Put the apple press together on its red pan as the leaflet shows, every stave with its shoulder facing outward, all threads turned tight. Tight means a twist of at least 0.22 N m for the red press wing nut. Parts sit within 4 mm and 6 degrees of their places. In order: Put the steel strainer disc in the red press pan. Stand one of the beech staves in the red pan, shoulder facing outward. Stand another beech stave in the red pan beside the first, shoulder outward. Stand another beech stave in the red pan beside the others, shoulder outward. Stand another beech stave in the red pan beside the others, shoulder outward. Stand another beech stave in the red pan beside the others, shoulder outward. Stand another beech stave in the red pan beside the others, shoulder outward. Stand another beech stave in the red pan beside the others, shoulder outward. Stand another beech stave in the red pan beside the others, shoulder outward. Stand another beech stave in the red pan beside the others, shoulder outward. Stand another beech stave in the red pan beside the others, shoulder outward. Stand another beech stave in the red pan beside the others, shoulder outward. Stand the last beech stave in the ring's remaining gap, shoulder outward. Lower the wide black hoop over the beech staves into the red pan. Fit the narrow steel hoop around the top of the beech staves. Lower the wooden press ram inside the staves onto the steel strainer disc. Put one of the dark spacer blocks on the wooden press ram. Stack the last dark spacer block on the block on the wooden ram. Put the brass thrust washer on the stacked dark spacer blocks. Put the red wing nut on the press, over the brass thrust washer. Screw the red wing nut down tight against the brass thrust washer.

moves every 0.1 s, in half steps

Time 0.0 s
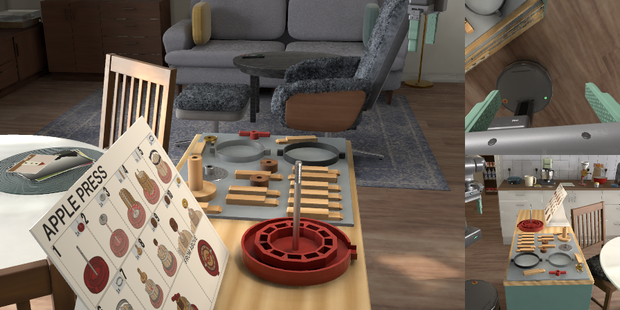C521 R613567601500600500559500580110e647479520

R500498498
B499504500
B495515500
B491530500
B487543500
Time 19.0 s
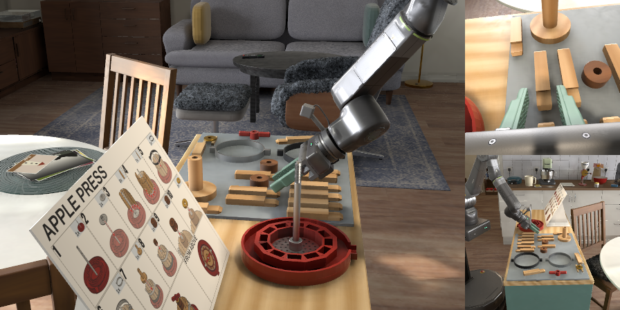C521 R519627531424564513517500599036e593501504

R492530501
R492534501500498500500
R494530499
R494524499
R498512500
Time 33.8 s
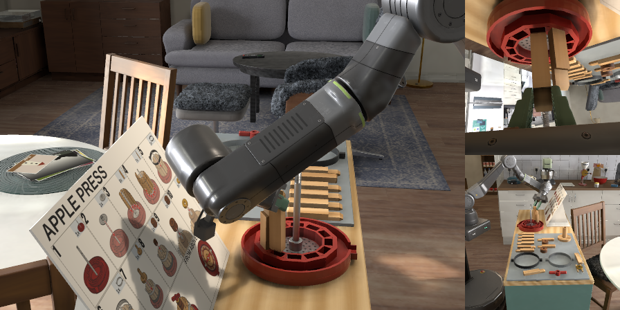C521 R516607468550559563422500562023e562520437

R502510498
R502510500
R502510502
R502510502
R502510500
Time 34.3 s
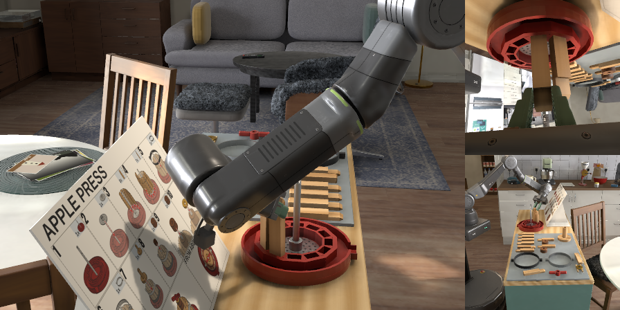C521 R516610468550559563422500562023e561522436

R502510500
R502510500
R502510500
R502510500
R502506500498500500500
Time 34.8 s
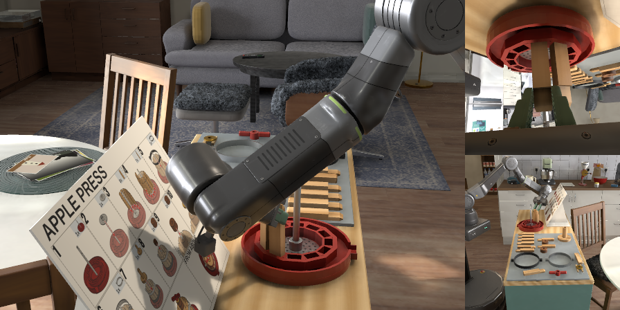C521 R516613468550559564422500562023e560524436

hold
hold
R502498500500500500500
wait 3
R502498502500500500510
hold
hold
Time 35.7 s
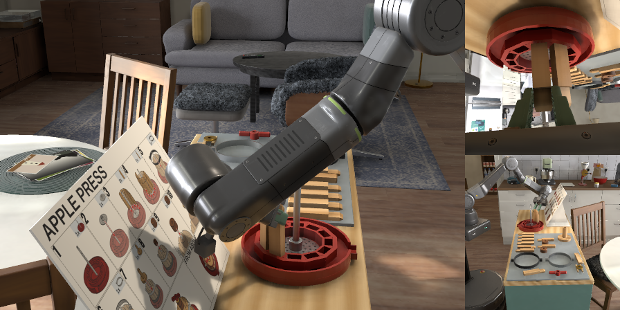C521 R516613468550559564421501562023e560524436

hold
R504498499
R499494492
R491486485498500502500
R494474479493502507500
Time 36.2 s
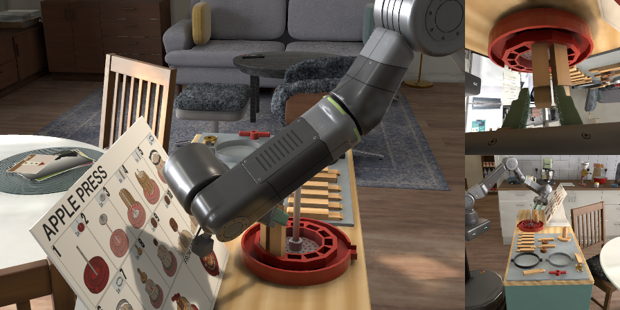C521 R515612466550559563421500562033e560524435

R502464475486502513500
R521458480473504521500
R538458487462508527500
R552462497456512530500
R557472503454514528500
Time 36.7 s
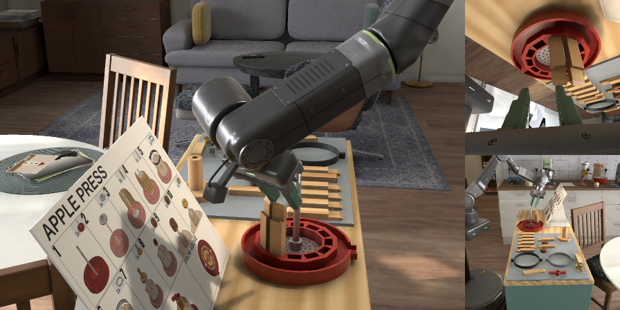C521 R521602462539582542425502566033e576504442

R559484512454516528500
R560494518454518526500
R559500527456518526500
R557506537458520529500
R553514548461522531500
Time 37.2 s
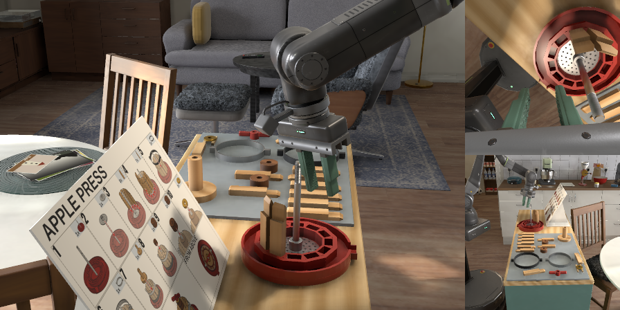C521 R536601468518598498435513575033e599487457

R546518557463522533500
R538522569468524536500
R532524580472526539500
R527524587481526542500
R524524591487528543500
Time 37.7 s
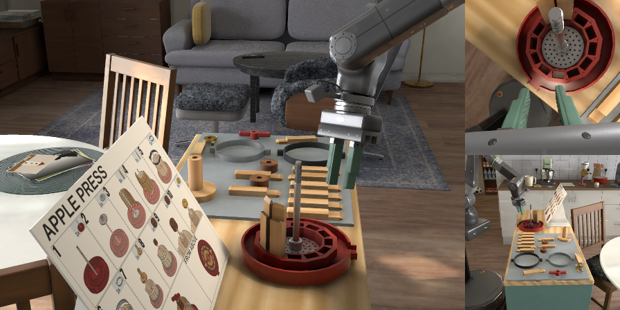C521 R546608488480593470448515584033e611483471

R522524594491530542500
R522522594493532540500
R521520586496534537500
R520520580498536535500
R519520574499536531500
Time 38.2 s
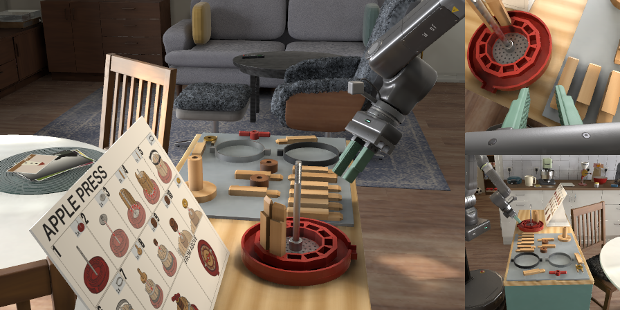C521 R551614512440577478472506596033e614486489

R518518572501534528500
R516518570503536528500
R514518573503538528500
R512524571504534524500
R509530563505530519500
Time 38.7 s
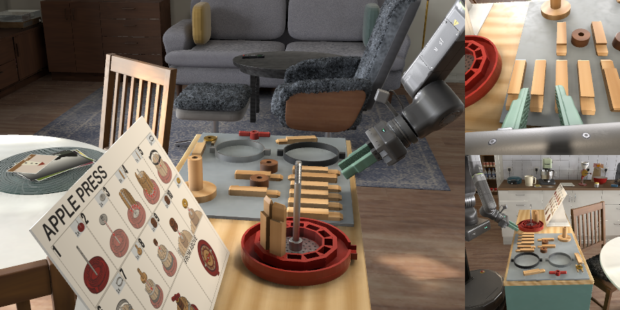C521 R555620532419559503504501600033e616494510

R503532540504520512500
R497530517501510506500
R494518503
hold
hold
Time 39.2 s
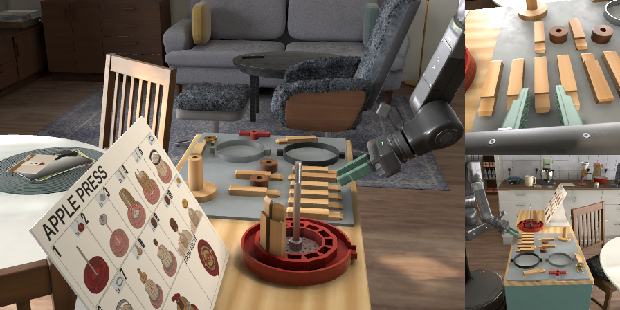C521 R555626538417554512514500599033e615501520

R501498496
hold
hold
R499498496
hold
R501500496
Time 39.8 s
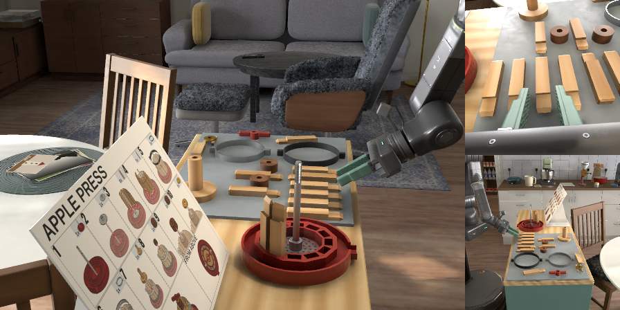C521 R555626537417554512514500599033e614501520

hold
hold
R498508498
R493520497
R489530498502502498500
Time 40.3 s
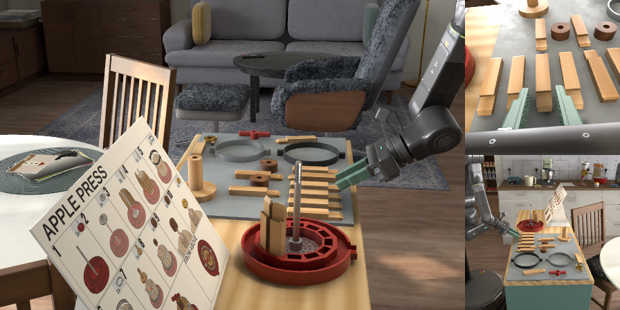C521 R554629537417554512514500599033e613503522

R490534500
R492532499
R494524499
R496512499
hold
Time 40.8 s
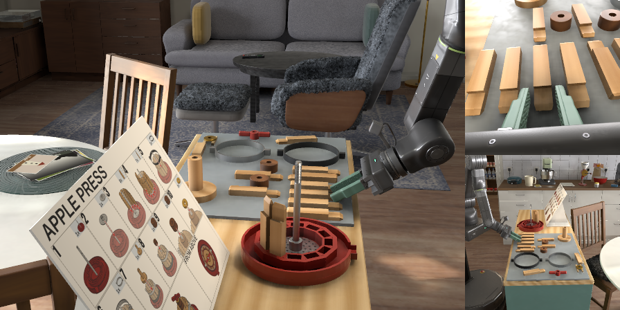C521 R552636537418555513515499599033e609509528

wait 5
R500498500
hold
hold
R502498498
R502498498500500500467
hold
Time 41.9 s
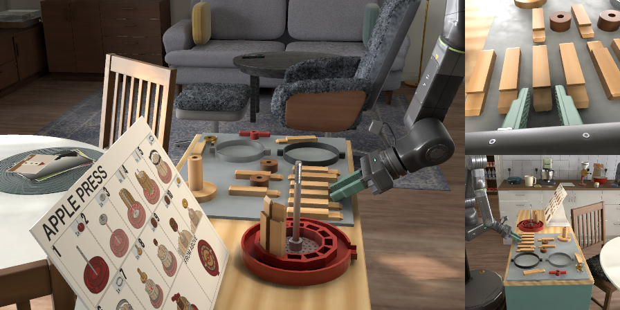C521 R552636538417555513515500599033e609509528

hold
hold
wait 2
R502496498
R502484498
R499468494498498500500
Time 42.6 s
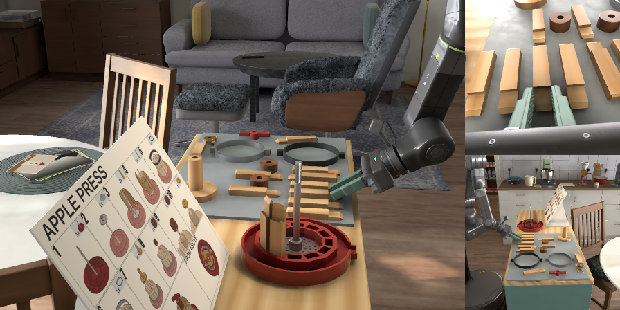C521 R552634538417555513515500599023e609508526

R489458482491492497500
R477454469485486494500
R465460459480480491500
R458468454478476488500
R454474453475474482500
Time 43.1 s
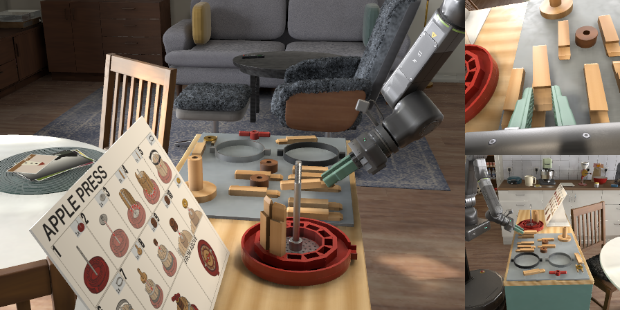C521 R545624530421560493501513599023e608498512

R454476453476476478500
R452476453479478473500
R452474453481478469500
R452472453484482464500
R451470451487484460500
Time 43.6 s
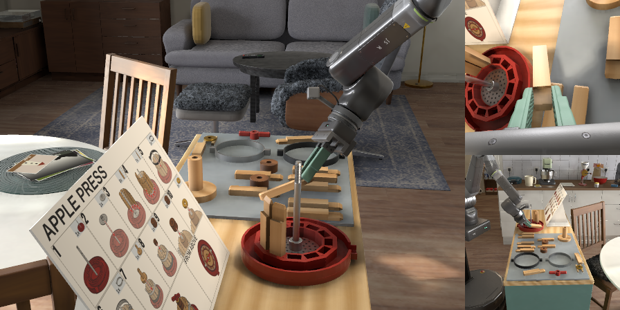C521 R532617517444575465487534593023e599495498

R451468447492486455500
R451468447498488450500
R449468448503492447500
R451468447509496446500
R455470449515498445500
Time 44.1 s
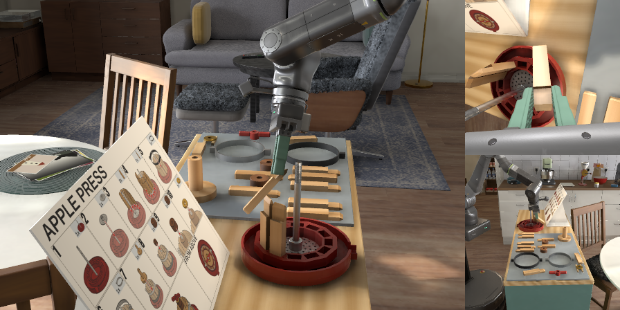C521 R517609503487591461497539592023e586498485

R457474450519500446500
R463478451521502446500
R470482452524502447500
R478486453526502449500
R486490454526502451500
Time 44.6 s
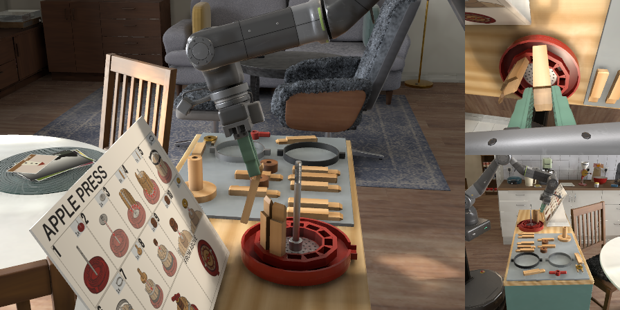C521 R508603490534592481512516598023e568511472

R497496458521502456500
R508502466514502465500
R519512481507500481500
R523518494
R518514499500500498500
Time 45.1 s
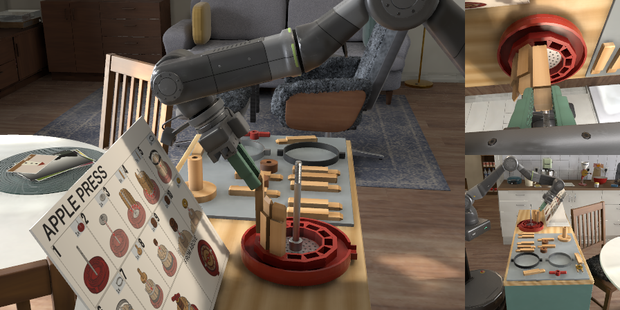C521 R509605483557582492515500599023e559520466

hold
hold
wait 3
R504498501
R505498503
R505498503
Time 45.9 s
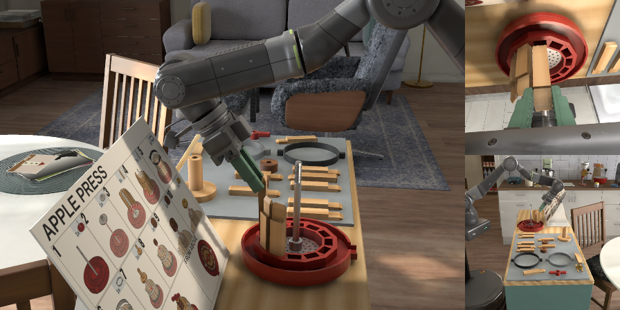C521 R510606483557582492515500599023e559520466

hold
hold
hold
R502504500
R502508500
R502510502
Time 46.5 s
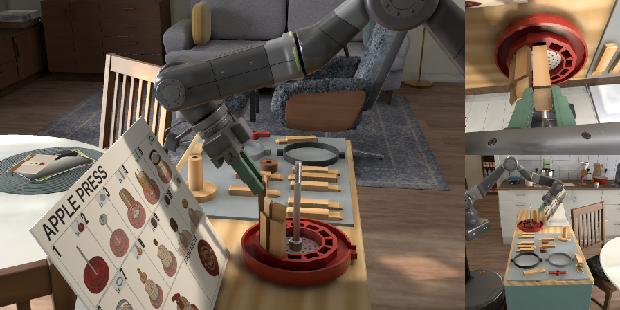C521 R510607483557582492515500599023e559521466

R502510502
R502510502
R502508500
R504508499
R504510501
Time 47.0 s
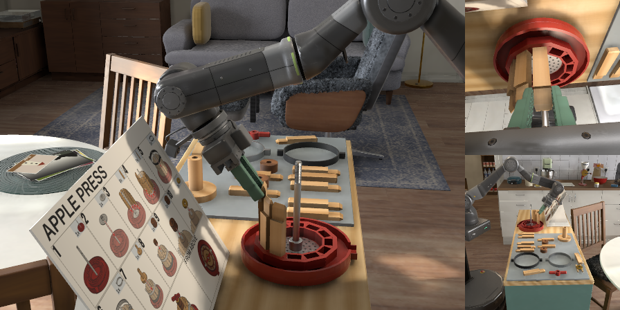C521 R510610483557582492515500599023e558522466

R504510501
R502510502
R502510502
R504508501
R504504501
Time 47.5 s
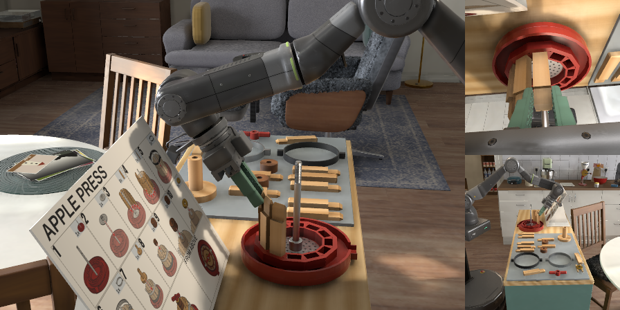C521 R510613483557582491515500599023e557523466

hold
hold
R502500500500500500510
hold
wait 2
R502494502
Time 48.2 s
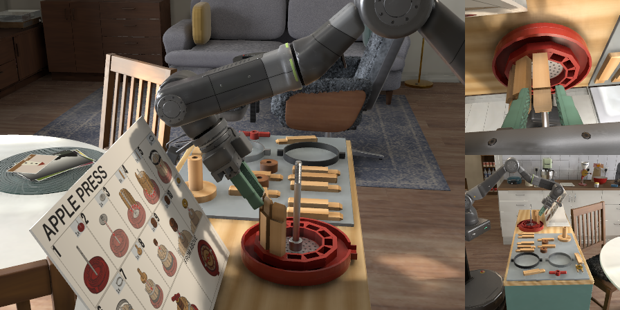C521 R510613483557582491515500599033e557524466

R494484503
R485476505501500504500
R478478512498500512500
R477484522491500522500
R486498539486498537500
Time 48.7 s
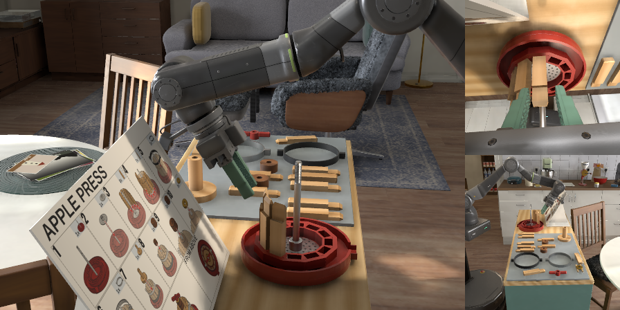C521 R505609486550586489515504599033e558522468

R496508551480496548500
R507512556479496554500
R514516557481498556500
R520516558485500557500
R524518561487500557500
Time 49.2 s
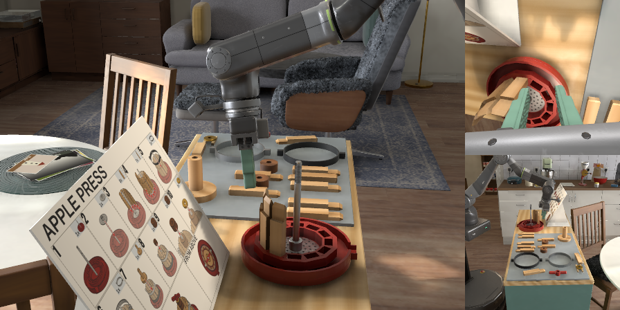C521 R506613500505596474504526596033e574506480

R529518562491502556500
R529518564496506558500
R529518564501510557500
R529516566507512554500
R529512562511512551500
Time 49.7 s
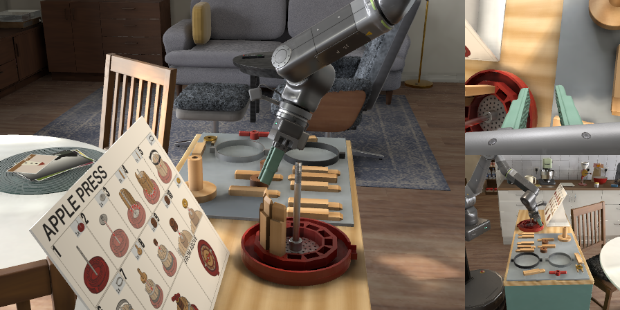C521 R514619518454585473495528596033e588499492

R526510560516514544500
R524508557518516537500
R523504553519516531500
R523504551521518527500
R520504549520520523500
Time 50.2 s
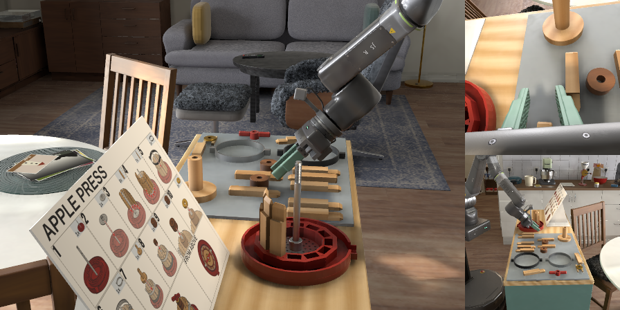C521 R520621533426567495503511599033e596499503

R516508546519518517500
R511512541516516513500
R502520526510510509500
R498524511505504503500
R496514501
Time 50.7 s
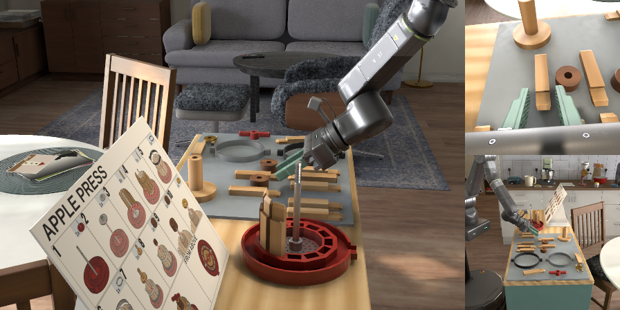C521 R522626542420559512515500599033e597503511

hold
hold
hold
R500498498
R499498496
R499498496
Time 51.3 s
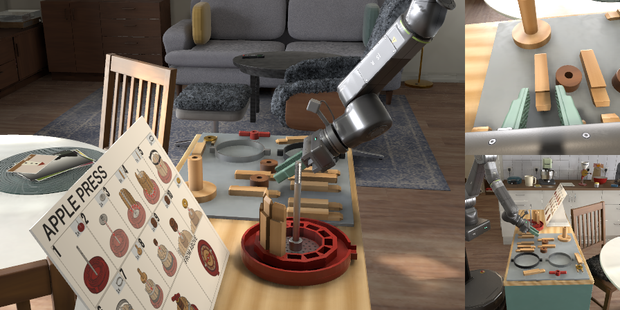C521 R522626542420559512515500599033e596504512

hold
hold
R500500498
R498510498
R494520499
R492528499
